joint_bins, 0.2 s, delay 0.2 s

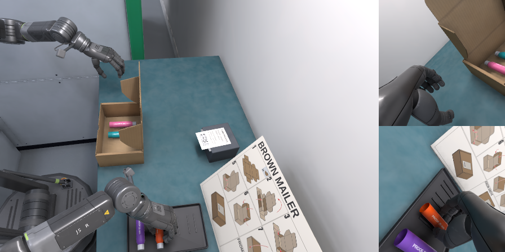R joints 56 44 -68 76 36 -64 33, 576 -356 882, -10 -31 -95, 99 -2 -10, 17, tips 16 30 123, 21 63 125, 5 63 125, -13 58 120, -28 60 109. L joints 16 49 -19 120 38 -61 20, 467 244 989, 24 -8 -97, -92 30 -25, 52, tips 15 -13 124, 21 -80 125, 3 -81 125, -12 -81 122, -27 -83 109. Torso joints 386. Base. Camera 549 -560 1671, 20 58 -79, 97 -21 9

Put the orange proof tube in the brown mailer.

135 131 132 134 133 118 123 8 127 120 131 128 133 129 128 131 129 128 128 128 128 128 128 128 128 128 128 128 128 128 139 128 128 128 128 128 128 128 128 128 128 128 128 128 128 128 128 128 128 128
